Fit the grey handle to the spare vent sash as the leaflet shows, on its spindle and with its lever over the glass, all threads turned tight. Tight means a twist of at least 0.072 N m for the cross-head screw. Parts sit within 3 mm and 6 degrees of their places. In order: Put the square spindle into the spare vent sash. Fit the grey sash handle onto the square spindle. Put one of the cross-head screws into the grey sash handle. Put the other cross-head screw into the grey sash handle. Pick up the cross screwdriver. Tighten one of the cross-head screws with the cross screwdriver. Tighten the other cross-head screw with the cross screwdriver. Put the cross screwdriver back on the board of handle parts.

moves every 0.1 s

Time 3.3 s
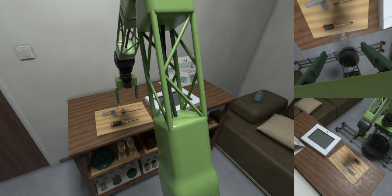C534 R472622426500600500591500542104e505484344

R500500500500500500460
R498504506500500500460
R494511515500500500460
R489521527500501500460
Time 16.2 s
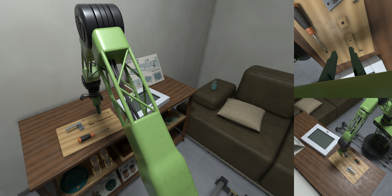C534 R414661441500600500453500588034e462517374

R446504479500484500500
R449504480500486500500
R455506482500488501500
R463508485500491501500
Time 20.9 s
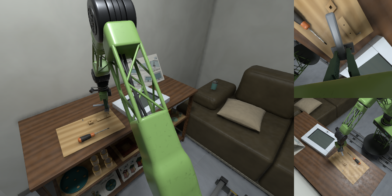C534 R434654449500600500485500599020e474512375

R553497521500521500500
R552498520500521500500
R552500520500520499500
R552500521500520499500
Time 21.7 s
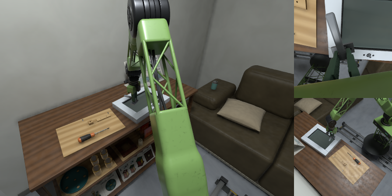C534 R481654467499600500546501589020e501511386

R552502520500516499500
R551504520500515500500
R549505519501513500500
R543506517501510499500
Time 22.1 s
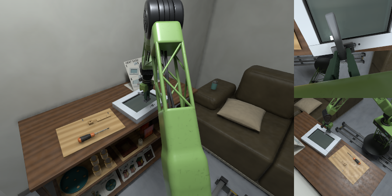C534 R503656476500600500564500577020e514513391

R535507513500508499500
R524510509500505500500
R513513505500502500500
R504511502500501500500
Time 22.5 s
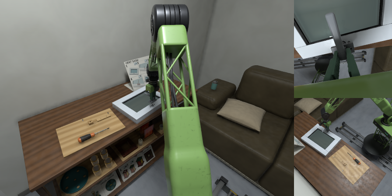C534 R512661479500600500569500573020e521517396

R501506501
hold
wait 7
R500500500
R499502500
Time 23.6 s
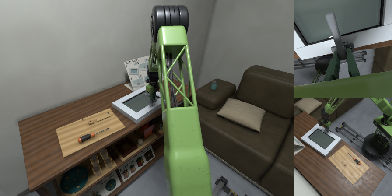C534 R512662479500600500569500573020e521518397

R499504500
R500505500
R500505500
R500505500
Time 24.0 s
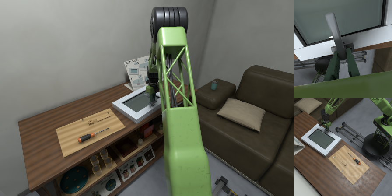C534 R512664479500600500569500573020e520519398

R500505499
R500504499
R500504500
R500505500
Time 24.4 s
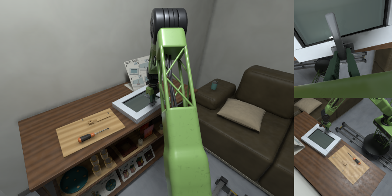C534 R512666479500600500569500573020e520520399

R500505500
R500505500
R500505500
R500505500
